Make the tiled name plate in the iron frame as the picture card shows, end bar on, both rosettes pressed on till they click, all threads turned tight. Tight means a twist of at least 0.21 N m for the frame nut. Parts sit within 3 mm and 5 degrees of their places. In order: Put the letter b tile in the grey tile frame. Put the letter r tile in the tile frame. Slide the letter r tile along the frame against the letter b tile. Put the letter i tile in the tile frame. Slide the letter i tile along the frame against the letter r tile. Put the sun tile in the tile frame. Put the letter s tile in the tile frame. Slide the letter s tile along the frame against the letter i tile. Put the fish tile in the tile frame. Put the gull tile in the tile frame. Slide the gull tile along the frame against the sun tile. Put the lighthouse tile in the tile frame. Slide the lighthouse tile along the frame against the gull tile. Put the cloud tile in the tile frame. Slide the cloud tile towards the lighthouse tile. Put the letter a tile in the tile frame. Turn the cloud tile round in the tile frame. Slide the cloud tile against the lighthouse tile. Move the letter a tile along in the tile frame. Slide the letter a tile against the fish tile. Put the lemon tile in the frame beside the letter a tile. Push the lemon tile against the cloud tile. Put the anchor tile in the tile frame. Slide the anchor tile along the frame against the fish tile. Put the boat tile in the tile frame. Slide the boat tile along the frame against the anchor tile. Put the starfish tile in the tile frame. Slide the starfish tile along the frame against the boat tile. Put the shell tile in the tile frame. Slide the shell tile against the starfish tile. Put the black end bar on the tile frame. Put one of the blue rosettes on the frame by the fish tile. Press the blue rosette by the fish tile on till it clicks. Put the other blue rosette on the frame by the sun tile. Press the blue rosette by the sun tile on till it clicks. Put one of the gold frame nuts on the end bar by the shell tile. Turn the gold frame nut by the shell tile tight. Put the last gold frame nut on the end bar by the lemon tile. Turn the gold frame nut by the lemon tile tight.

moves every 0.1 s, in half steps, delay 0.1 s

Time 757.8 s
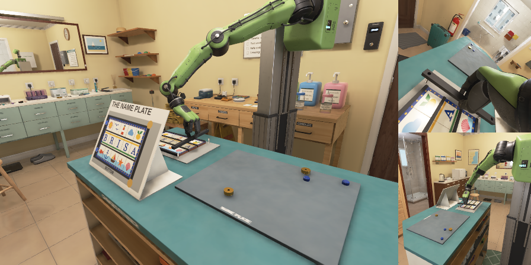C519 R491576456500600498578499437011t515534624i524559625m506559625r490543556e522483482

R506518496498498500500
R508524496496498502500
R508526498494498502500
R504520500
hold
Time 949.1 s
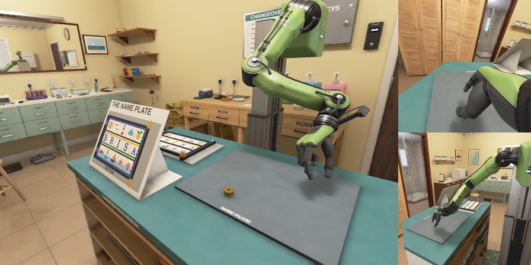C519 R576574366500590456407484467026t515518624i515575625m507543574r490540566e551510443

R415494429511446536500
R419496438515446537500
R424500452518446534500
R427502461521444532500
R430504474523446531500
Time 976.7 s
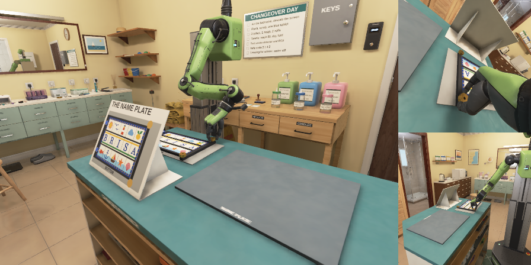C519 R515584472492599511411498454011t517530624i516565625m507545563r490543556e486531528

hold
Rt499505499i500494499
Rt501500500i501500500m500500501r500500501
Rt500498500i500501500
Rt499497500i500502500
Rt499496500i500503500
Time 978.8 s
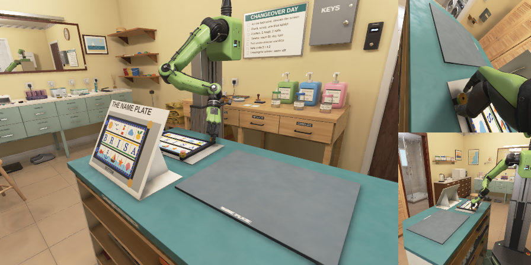C519 R514584472480598497512500401022t515521624i515573626m506543574r490541566e459512532

R500508508497392505500
R499506506500408502500
R500504502500436500500
R502506499500470500500
hold
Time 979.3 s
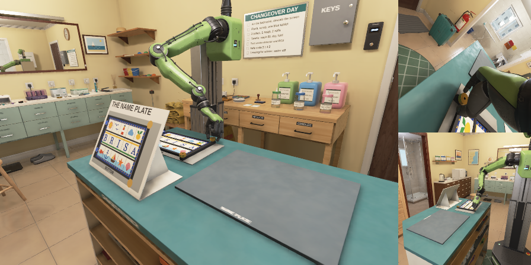C519 R514584473485597478582500443022t515521624i515573626m506543574r490541566e451491521

hold
hold
hold
Rt500503501i500495500
Rt500511500i501487500
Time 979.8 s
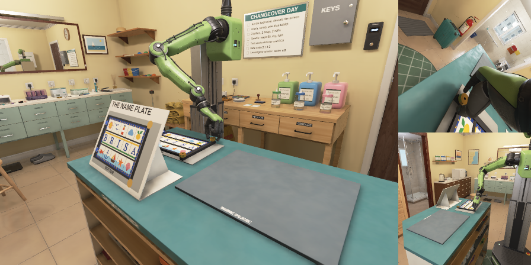C519 R515584473486597478584500446022t515521624i515573626m506543574r490541566e451490521

Rt500512500m500500501
Rt500503499i500496499
Rt500504498i500494497m500500499r500500499
Rt501509497i502489496m500500497r500500497
R504506499500504500500t501511497i502487496
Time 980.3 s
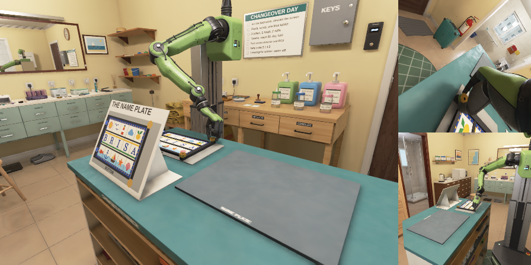C519 R515584473486597478584500446012t515528624i515566626m506543574r490541566e451490521

R505504497502528500500t501511497m500500497r500500497
R505502497502558499500m500500497r500500497
R505502497501588496500m500500497
R503502495503606495500m500500497r500501497
R499500496503616488500
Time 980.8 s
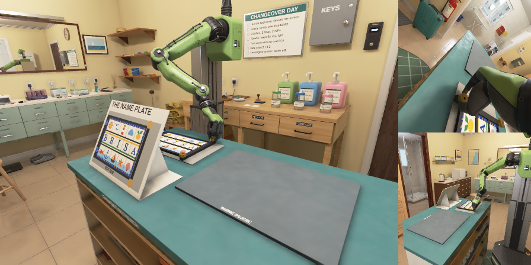C519 R515585473480597485559500419010t515529624i516565625m506544569r490541561e453499527

R497500497502616484500m500500497r500501497
R494500499500616482500
R496502501496616483500m500500497r500501498
R496502501499614496500
R498504501504608507500
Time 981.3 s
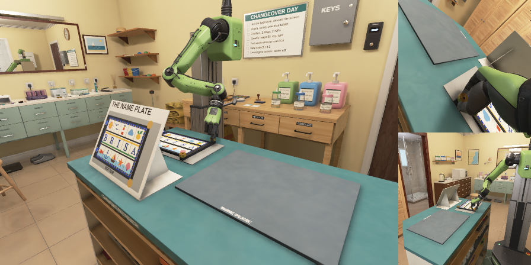C519 R514584472491599504462500408010t516529624i516565625m506544565r490542557e467521534

R501502502504588509500m500501498r500501499
R503502503500564508500
R501502504499534504500
R501502504500514502500
hold
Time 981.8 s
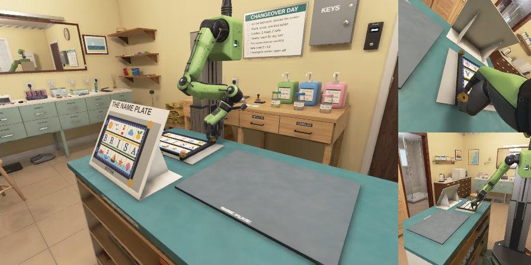C519 R514584472492599511412498453010t516530624i516565625m506545563r489543556e485531529

hold
Rt499507498i501490497
Rt499502499i500497499
Rt500499500i500501500
Rt500498500i500502500
Rt500497500i500503500
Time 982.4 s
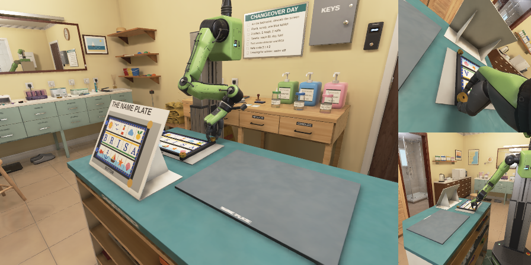C519 R514584473492599511411498455012t517528624i515566625m506545563r489543556e486531529

Rt500496500i500504500
hold
Rt500497500m500499505r500498504
R502504500500496500500t499497501i500501500m500499506r500499505
R502506499500478498500m500500506r500499505
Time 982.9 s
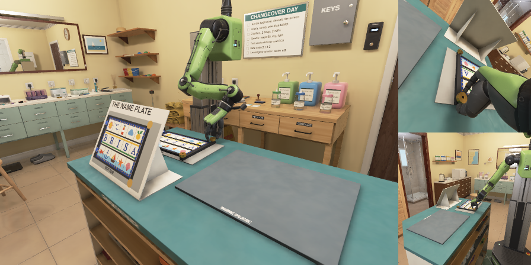C519 R514584473492599511411498454018t517524624i515571625m506544563r490543556e486531529

R502506499499454496500m500500506r500499505
R502506500497424493500t499499500m500500506r500499505
R503506503496402493500r500499504
R507506504500390500500
R509506504504386511500
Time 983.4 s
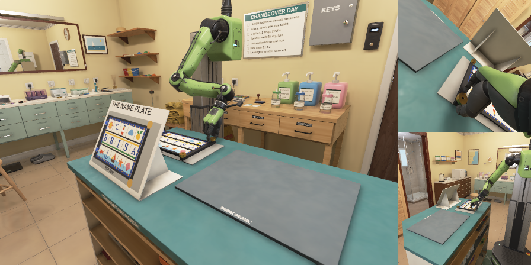C519 R514584472491599506443500417021t515521624i516572625m506543574r490541565e472524533

R511506505502384519500
R509508506500384518500
R506508508497384514500
R502508509496386509500
R500506508497400503500
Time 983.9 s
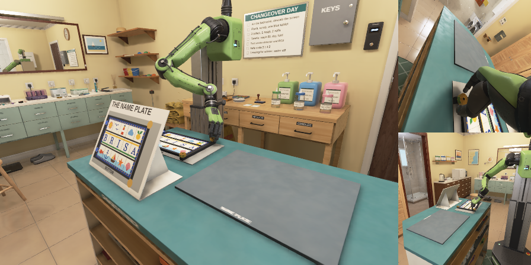C519 R515584472478597493532500405022t515521624i516572625m506544574r490541566e455506530

R501506504500422502500
R502506499500454500500
R503506497500482500500
hold
hold
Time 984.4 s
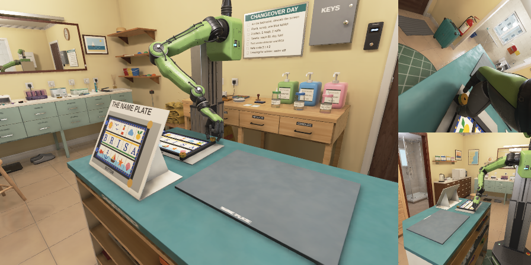C519 R515585473486596477584500446022t515521624i516572625m506544574r490541566e451491521

hold
hold
Rt500509500i500492500
Rt500512500i500489500
Rt500512500i500489500
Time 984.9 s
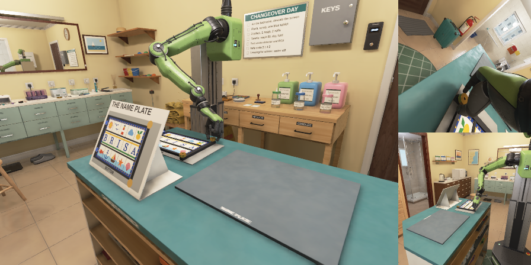C519 R515585473485596478584500446016t515525624i516568625m506544574r490541566e451490521

Rt500503499i500497499
Rt501507497i501493497m500500497r500500498
Rt501512496i502489496r500500497
R505506497502516500500m500500497
R505502497502542499500t501513497i502488497m500500497r500500497
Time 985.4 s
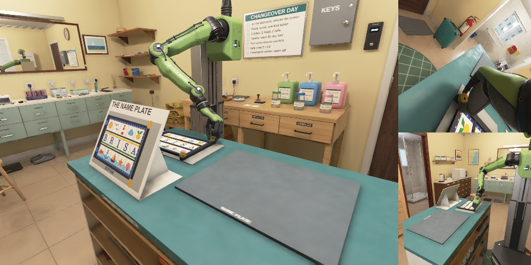C519 R514585473485596478584500445011t515528624i516565625m507544571r490541563e451491521

R505502495502574499500m500500497r500500497
R503502495501598496500m500500497
R501502494504610491500m500500497r500501497
R499502496503614486500
R495502497502616482500i501487496m500500497r500501497
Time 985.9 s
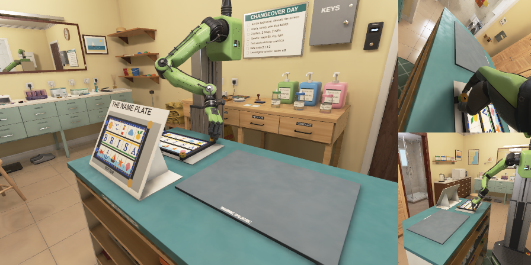C519 R515584473479598493532500405011t515529624i516565625m507544568r490541560e456508531

R494502499498616481500
R494502501497614487500t501510498i500489497m500500497r500501498
R496504501500612500500t501510497m500501498
R498504501504600507500t501511497i501488497r500501499
R500504502504578511500t500512496i502487496m500501499
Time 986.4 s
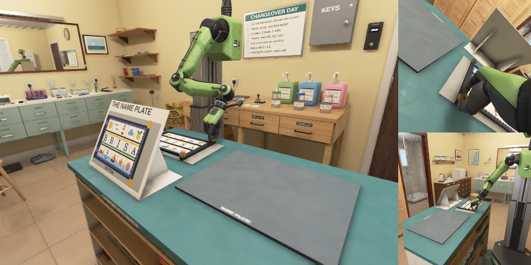C519 R515585472493599508429501429011t517529624i515566625m507544563r490543556e474526533

R499502504502550509500t499511497
R499502504501522504500
hold
hold
R501502504t499509498i501490498
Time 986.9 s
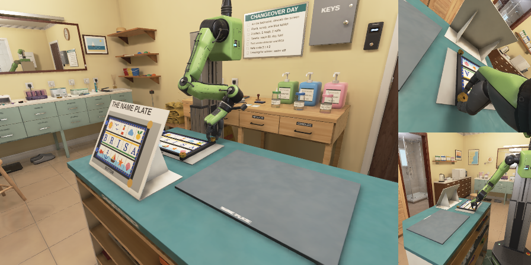C519 R514584472492599511411498454011t517529624i516565625m507545563r489543556e486531529

Rt499503499i500497499
Rt500499500i500501500
Rt500498500i500502500
Rt500497500i500503500
Rt500496500i500504500
Rt499495500i500504500m500499505r500498504
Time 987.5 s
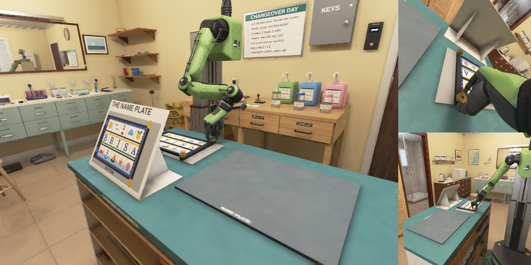C519 R514584473492599511411498454016t517527624i516569626m507545563r489543556e486531529

Rt499496500m500498507r500499505
Rt499497500m500499508r500499505
Rm500500506r500499506
R504504501500496500500m500500505
R502506499502478499500i499500500r500499504
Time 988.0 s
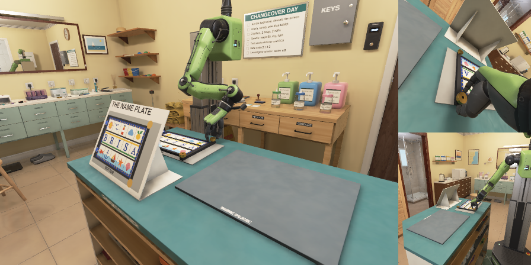C519 R514584473492599511411498454021t516522624i516572626m507544572r490541563e486531529

R500508498501456496500
R500508500497426493500
R503504503494402490500
R507504506498390500500
R511506507504386511500
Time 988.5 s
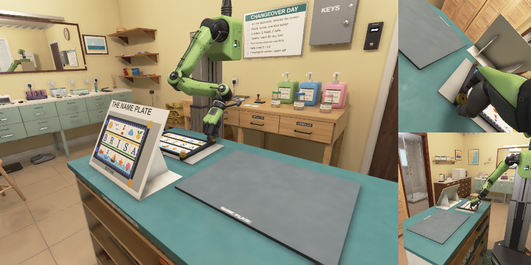C519 R514584472491599505452500412021t516522624i515573626m507543574r490540566e472524533

R511508505502384519500
R509508506498384518500
R506508508497382514500
R502506509496386507500
R500506508499400504500
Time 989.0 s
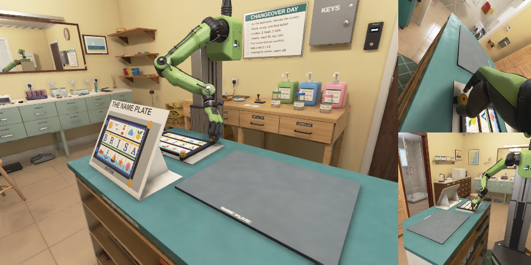C519 R515585473479597487550500414021t516522624i515573626m507543574r490540566e455506530

R501506504500420500500
R502506499500454500500
hold
R503504497500498500500
hold
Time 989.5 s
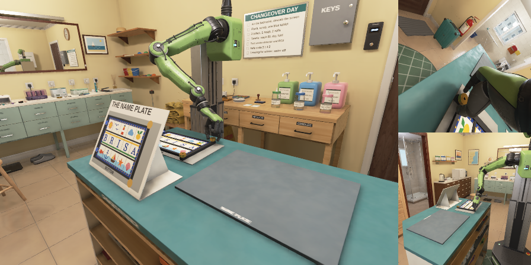C519 R515584473486597478584500446021t516522624i515573626m507543574r490540566e451490521

hold
hold
hold
Rt499508500i500490500
Rt500512500i501487500
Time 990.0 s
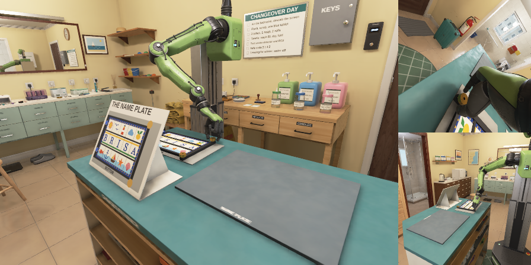C519 R514584473486597478584500446021t516522624i515572626m507543574r490540566e451490520

Rt500511500i501491500
Rt500499500i501496499
R502508499t500504498i501492497m499500499r500500499
Rt501509497i502487496m500500497r500500497
R503506497502516500500t501511497i502486496
